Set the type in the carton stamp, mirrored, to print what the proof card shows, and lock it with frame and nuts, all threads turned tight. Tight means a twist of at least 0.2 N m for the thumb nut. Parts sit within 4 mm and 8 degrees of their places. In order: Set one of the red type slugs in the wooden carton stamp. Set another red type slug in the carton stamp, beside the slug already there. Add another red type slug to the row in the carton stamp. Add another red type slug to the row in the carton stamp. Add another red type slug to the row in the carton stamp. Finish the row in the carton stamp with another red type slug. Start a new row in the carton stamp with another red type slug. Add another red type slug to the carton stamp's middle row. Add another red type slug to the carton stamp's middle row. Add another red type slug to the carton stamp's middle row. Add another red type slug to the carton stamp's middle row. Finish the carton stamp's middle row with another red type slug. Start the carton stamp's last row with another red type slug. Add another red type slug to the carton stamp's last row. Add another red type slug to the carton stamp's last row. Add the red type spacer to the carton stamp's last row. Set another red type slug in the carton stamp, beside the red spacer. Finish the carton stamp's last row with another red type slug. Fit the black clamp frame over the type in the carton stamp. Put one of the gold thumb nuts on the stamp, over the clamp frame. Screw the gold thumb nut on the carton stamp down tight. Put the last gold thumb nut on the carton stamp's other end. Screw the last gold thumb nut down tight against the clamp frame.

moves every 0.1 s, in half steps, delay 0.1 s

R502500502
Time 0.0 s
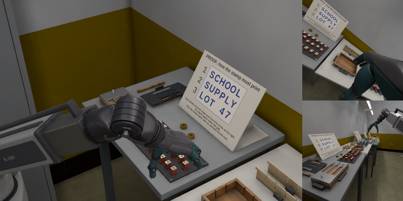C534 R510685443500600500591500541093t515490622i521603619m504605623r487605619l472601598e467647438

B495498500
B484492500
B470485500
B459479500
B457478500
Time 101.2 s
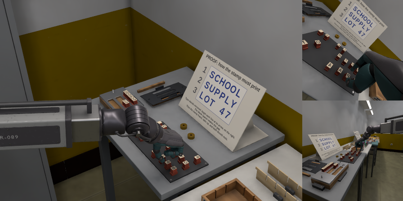C534 R507730502500600500585500553008t515528622i515567623m507536587r491532578l482532571e461677481

R500530500
R500530500
R502518500
R502508500
R500504500t500501500i500497499
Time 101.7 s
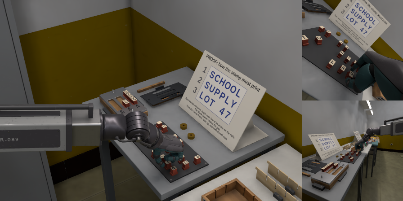C534 R507735502500600500585500553008t515528622i515567623m507536587r491532578l482532571e461681481

R500504500t500504500i501494499
Ri500497499
R502502500t499504500i500498500
Rt499504500i500497500
hold
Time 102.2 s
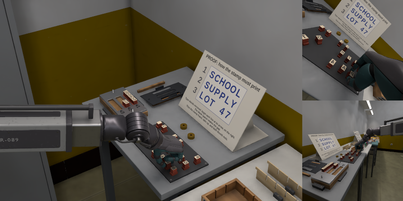C534 R507736502500600500585500553002t515532622i516563622m507536587r491532578l482532571e461681481

Rt500501500i499502500
Rt501506498i500497499m500500499l501500499
Rt502511496i502491498m500498496r500499496l501499497
Rt502514495i502486497l502499496
Rm500498496r500499496l502499496
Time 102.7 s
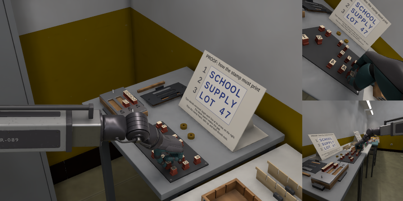C534 R507736502500600500585500553000t515535621i516562622m507535585r491531577l482532569e461681481

Rt501513495i502486496m500498496r500499496l502500496
R502498500t501515495i502486496m500498496r500499496l501499496
R502488500m500499496r500499496l501499496
R500474500t502515495m500499496r500499496l501500496
R499460508m500499496r500499496l501500497
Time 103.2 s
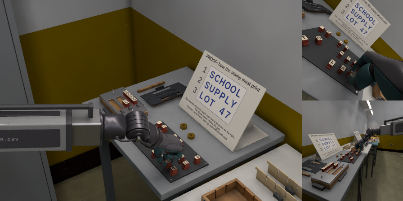C534 R507734502500600500585500553000t514535622i516561622m507533579r491530571l483530562e461681481

R497454518m500499496r500499496l501500497
R492468539m500499496r500499496l500500498
R485486560
R480498584m500500497r500500496l500501499
R476500597
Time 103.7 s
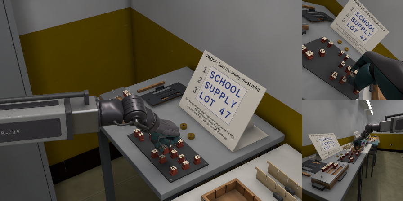C534 R504726515500600500585500553000t515535622i516561622m507531573r492528566l483530557e458674491

R471500603
R469500603m500501498r500500497
R467500600
R463500598
R460500595
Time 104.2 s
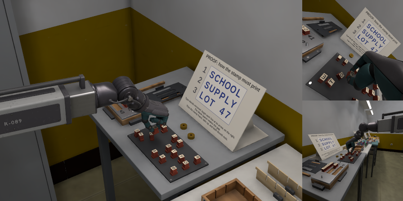C534 R496726539500600499585500553000t515535622i516561622m507532570r492528564l483531556e453674509

R458498593
R454492592
R450486590
R447478587
R445474585
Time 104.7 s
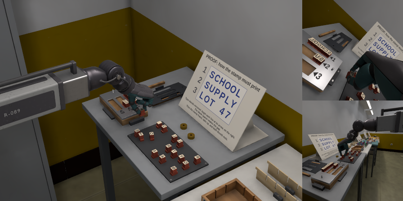C534 R484724564500600500585500553000t515535622i516561622m507532570r492528564l483531556e444672529

R443484585
R444494581
R447500571
R457500556
R472504536
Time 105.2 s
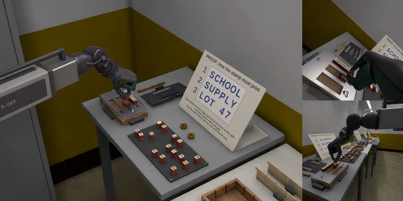C534 R469721585500600500585500553000t515535622i516561622m507532570r492528564l483531556e432670547

R485508520
R495522509
R500532502
R502524498
R502508498500502500500
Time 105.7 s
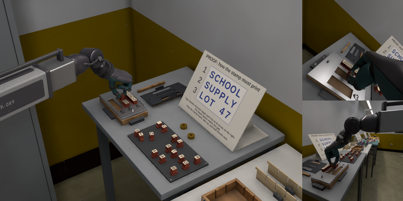C534 R466726589500600500585500553000t515535622i516561622m507532570r492528564l483531556e428673552

R502500498
R502500498
R502500498502498498500
R505506495508496489500
R505510491513494480500
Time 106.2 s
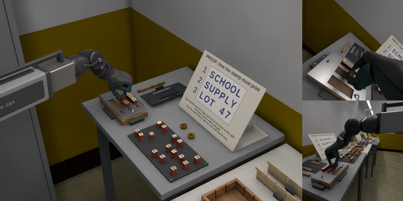C534 R466727589502600501585498553000t515535622i516561622m507532570r492528564l483531556e428674552

R501512490514496476500
R497510492513498478500
R495508493
R497504495
R502504498495502509500
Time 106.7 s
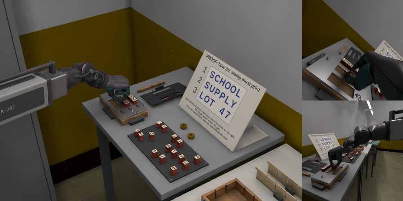C534 R466729587517598511582480554000t515535622i516561622m507532570r492528564l483531556e421681545

R508506501489500519500
R512506504486500524500
R512506504486500524500
R508504503489500517500
R506502501
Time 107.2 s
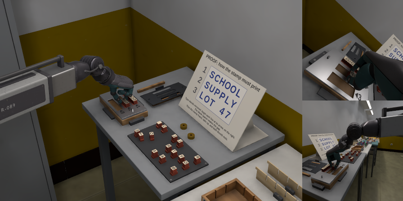C534 R467731588501600501584499555000t515535622i516561622m507532570r492528564l483531556e428678549

hold
hold
R502500500t502512496i502490498r500500499
Rt501504499i501497499
Rt500499500i500501500r499500500l500500499
R502500498r499500500l500500499
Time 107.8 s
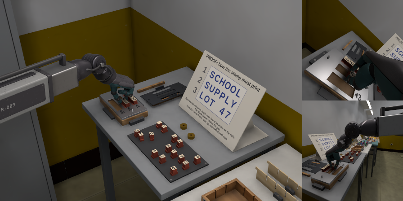C534 R467731588500600500584500555000t515534622i516561622m507532570r492528564l483531556e430677551

Rt500499500r500500499l500500501
Ri500501500r501500500l500500501
R500500498t500497499i499503500
R499500496t500492499i499508500m500500504r500500503l500500502
R497500495t500492500m500500507r500499505l500500508
R495500495m500502511r499502508l500500510
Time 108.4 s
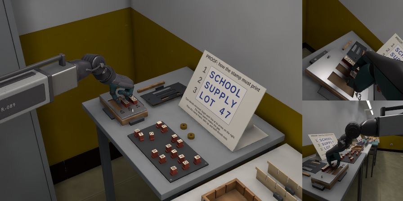C534 R466731587500600500584500555009t515527621i515569622m507532574r492528567l482531559e429677550

R497500495t500498501i500501501m500502507r500501504l500501509
Rr499503506l500501505
Rm499501503r499502504l500502504
Rm499501503r500501503l500501502
R502498498m500501503r500501502l500501502
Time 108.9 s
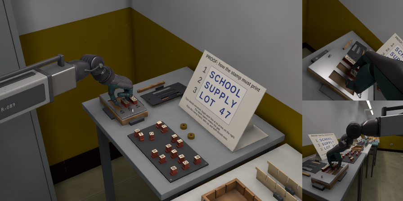C534 R466731587500600500584500555012t515525622i515570623m506534582r491531576l482532568e428677550

R502492498m500501503
R502484500m500501503r500500501
R502476500l500500501
R503472496
R513478484l501500501
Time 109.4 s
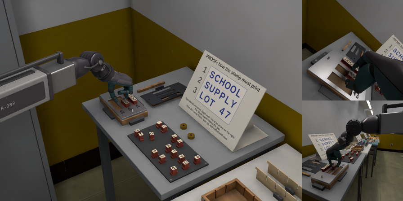C534 R466727587500600500584500555013t515525622i515570623m506536586r491531578l482533569e428675550

R527488470t500503500i500498500
R546496446
R563500426l500500501
R569500417
R571500417
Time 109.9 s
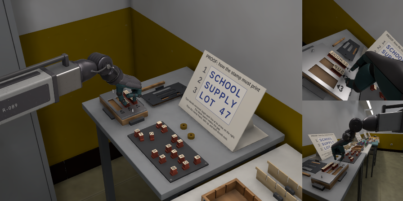C534 R476725574500600500584500555009t515527622i515568623m506536586r492531578l482532570e435672541

R569500417
R571500417
R571500417
R571500417
R569500417
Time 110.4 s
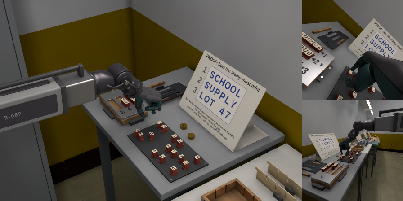C534 R494725553499600500584500555009t515528622i515568623m506536586r492531578l482532570e450672523

R569500417
R569500417
R569500417500502500500
R569500417
R569500417
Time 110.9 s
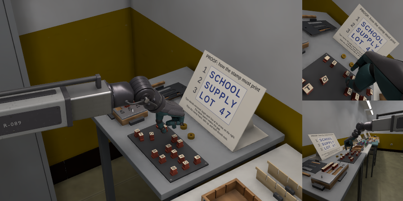C534 R511725531499600501584501554009t515528622i515568623m506536586r492531578l482532570e466672506

R568500419
R568502421
R559510430498502498500
R547520444
R532524464
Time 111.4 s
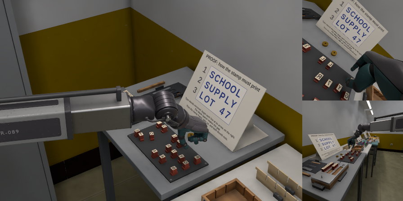C534 R528726511500600500584500554009t515528622i515568623m506536586r492531578l482532570e481673490

R519524481
R507516491
hold
hold
hold
hold
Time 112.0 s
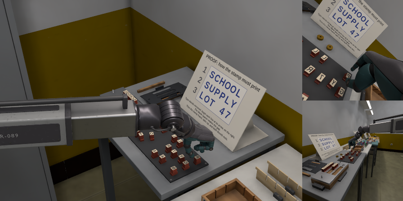C534 R531730507500600500584500554009t515528622i515568623m506536586r492531578l482532570e485677486

R502516500
R502530498
R502530498
R502518500
R500508500
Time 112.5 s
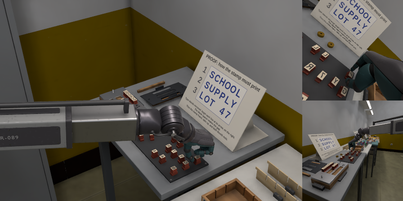C534 R531735507500600500584500554009t515528622i515568623m506536586r492531578l482532570e485681486

R500504500t500503500i500497500
Rt500506499i501494499
R502502500
R502502500t500505500
Rt500504500i500501500
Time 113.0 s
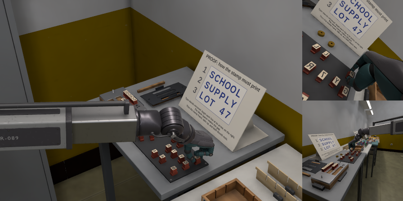C534 R531736507500600500584500554002t515532622i516562622m506536586r492531578l482532570e485682486

Rt500499500i499506501
Rt500504498i500499500m500500499r500500498l501500499
Rt501511496i501491498m500498496r500499496l501499496
Rt501514495i502486497l502499496
Rm500498496r500499496l502499496
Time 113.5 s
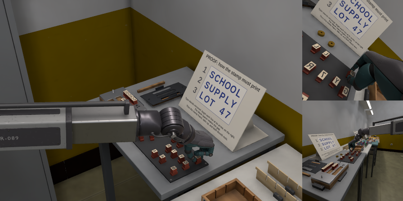C534 R531736507500600500584500554000t515537621i516563622m506535584r492531576l482532568e485682486

Rm500498496r500499496l502500496
Rm500499496r500499496l501499496
R500498500i502488497m500499496r500499496l501499496
R500486500t502512496m501499496r500499496l500499496
R500472500i501488497m501499496r500499496
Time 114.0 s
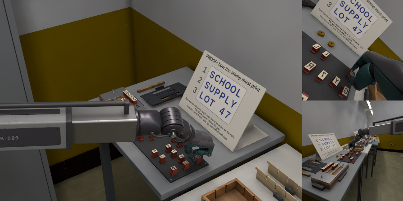C534 R531735507500600500584500554000t515537621i516563622m506533578r492529571l484530561e485682486

R497460506m500499496r500499496l500500498
R490456515m500499496r500499496l500501498
R475468531
R463486547m500500497r500500497
R448496565
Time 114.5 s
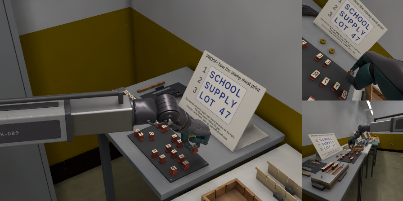C534 R527727512500600500585500553000t515537621i516563622m507531573r492528566l483531557e482674488

R440500576500502502500
R435502581m500501498r500501498
R435500583
R435500583502500500500
R435500582
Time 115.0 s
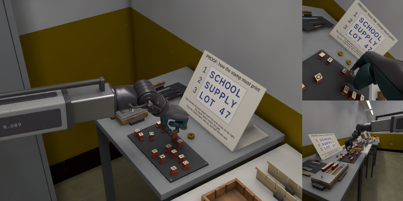C534 R511726532500600499585500553000t515537621i516563622m507533570r492529565l483531557e468674504

R435500582
R437500582
R437500582
R436500580
R436488580
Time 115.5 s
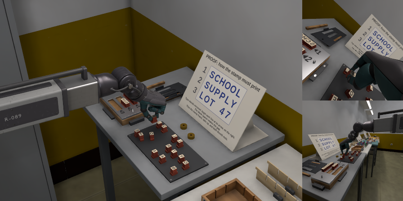C534 R494726554500600500585500553000t515537621i516563622m507533570r492529565l483531557e453674522

R435478581
R437476582
R437480582500502502500
R438488580
R438496580
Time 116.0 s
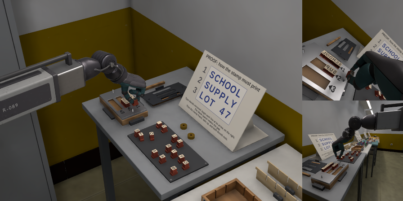C534 R475721578500600500586500552000t515537621i516563622m507533570r492529565l483531557e436670543

R445500569
R455500556
R470504538
R485510522
R495522507
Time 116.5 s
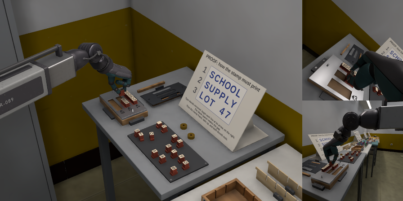C534 R465722591500600500586500552000t515537621i516563622m507533570r492529565l483531557e428670554

R500530500
R502524498
hold
hold
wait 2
R501506494508496489500
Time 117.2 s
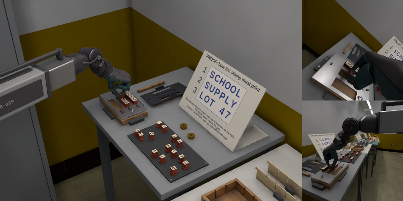C534 R464727592500600500585500552000t515537621i516563622m507533570r492529565l483531557e427674555

R500510488515492478500
R496512487516494474500
R495510491513498478500
R495508495
R497504495
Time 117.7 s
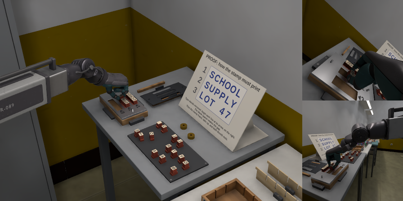C534 R464729590515598510582482554000t515537621i516563622m507533570r492529565l483531557e420680548

R502506498495500509500
R508506501489500519500
R512506504484500524500
R512506504484500524500
R508504503491498517500
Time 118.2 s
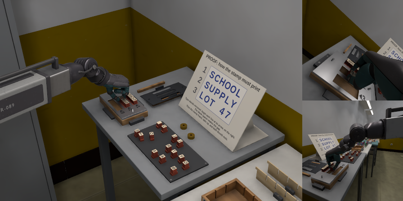C534 R464730590506600504583492555000t516538621i516564622m507533570r492529565l483531557e424679550

Rt500511495i502487497r499500498
hold
hold
R502500498t500506498i501493499r500500499
Rt501500500i500501500r501500500
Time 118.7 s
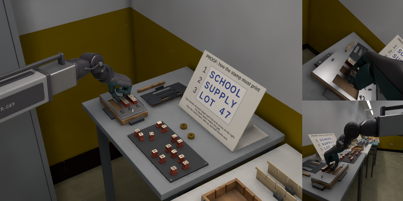C534 R465731591499600501583500556000t515537621i516563622m507533570r492529564l483531557e428677553

hold
R502500498t501499500i500501500
Ri500501500
R500500498t500499500i500501500r499500500
Rt500495500i500505500m500500501r499500501l500500501
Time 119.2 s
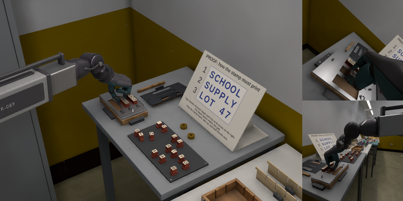C534 R465731590499600501583500556000t516536621i516565623m507533570r493529565l483531557e428677552

R499500496t500490500i500507500m500502505r499501505l500500502
R499500496i500507500m500501510r499501505l500500509
Ri500503500m499502512l500500506
Rt499498501m499501507r500501503l499501509
Ri499499500r500501503
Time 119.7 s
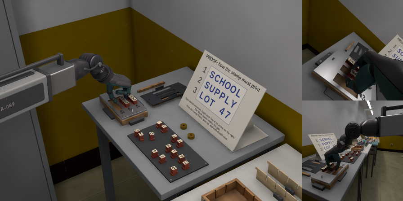C534 R464731590499600501583500556012t516526621i516573623m507534579r492530571l483531563e427677552

Rm500501503r500501503l500501506
Ri500498500m500501504r500501503l501501502
R502498498i500498500m500501503r500501503l501501502
R500492498m500501503l500501502
R500484498
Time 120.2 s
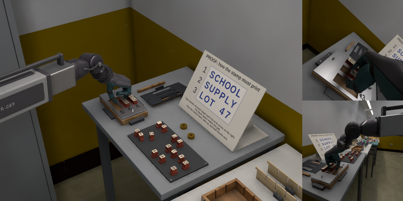C534 R464731590499600501583500556013t515525622i515571623m506536585r492531576l482532569e428677552

R502474500
R505472497
R514478484
R531488468t500502500i500497500
R553496445500502500500
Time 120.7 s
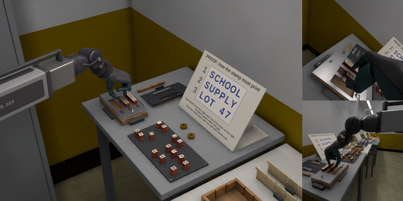C534 R465725589499600501583500556013t515525622i515570623m506536587r492532578l481532570e428673551

R569500427i500498500
R577500416
R579500415498502498500
R579500415
R579500417
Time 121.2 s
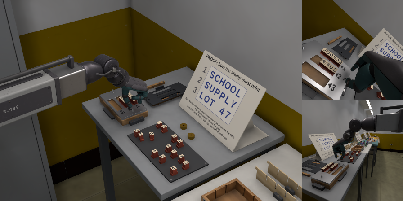C534 R481725571499600501584500555009t515527622i515567623m506536587r492532578l481532570e441672536

R579500417500502500500
R579500417
R577500414
R575502418
R567510429
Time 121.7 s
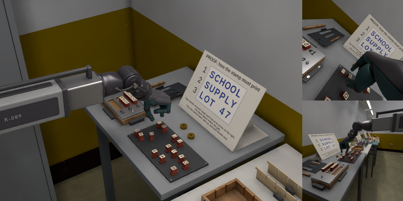C534 R502725549499600500584500554009t515527622i515567623m506536587r492532578l481532570e458672519

R555520443
R536526463498502498500
R519526479
R507516491
R503506496
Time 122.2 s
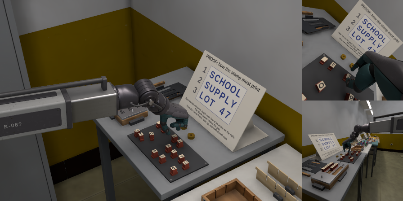C534 R513729536500600500585500553009t515527622i515567623m506536587r492532578l481532570e469676509

hold
hold
R502516500
R504530501502502502500
R504528501
R502516500
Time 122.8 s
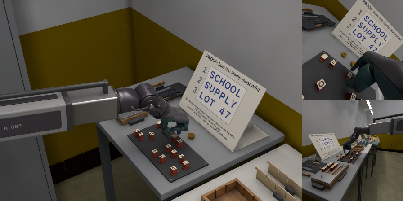C534 R514733535500600500585500553009t515527622i515567623m506536587r492532578l481532570e469680509

R500508500
R500504500t500502500i500497500
R502502498t500505499i501494499
R502502498t500506499
Rt500505500
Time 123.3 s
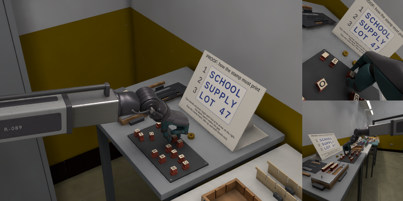C534 R514736535499600500585500552006t515529622i515565623m506536587r492532578l481532570e469682509

Ri500502500
Rt500499500i499505501
Rt501504498i500501500m500500499r500499499l501500500
Rt501510496i501492498m500498496r500499496l502499496
Rt501514495i502486497
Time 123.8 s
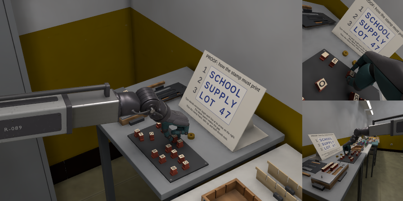C534 R514736535499600500585500552003t515533622i515566623m506536587r492532577l481532570e469682509

Rt500498501i500504501m500500501r499500501l500501501
Rt500503499i500499500m500501501r499500501l500501502
Rt501509497i501492498m500499497r500499497l501500498
R502498500t501511496i501488497
R502488500t501511496i502488497m500498496l502500496
